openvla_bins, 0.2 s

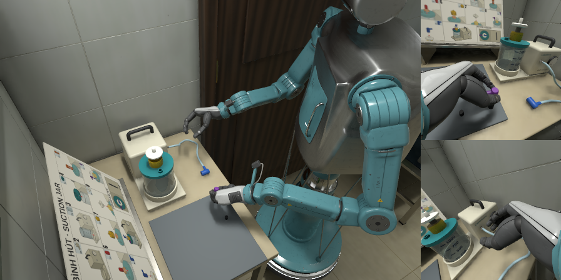R -73 -29 1118, -52 84 -14, -80 -43 42, 30, tips 15 24 124, 21 70 125, 4 70 126. L 21 177 1027, -35 1 94, 88 -33 34, 6, tips 15 -31 124, 16 -60 126, 6 -44 68. Base. Camera 1687, 1 -71 -70

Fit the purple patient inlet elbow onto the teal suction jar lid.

128 128 128 128 128 128 81 128 128 128 128 128 128 128 128 128 127 111 111 128 128 128 0 128 128 128 128 128 128 128 128 127 128 128 128
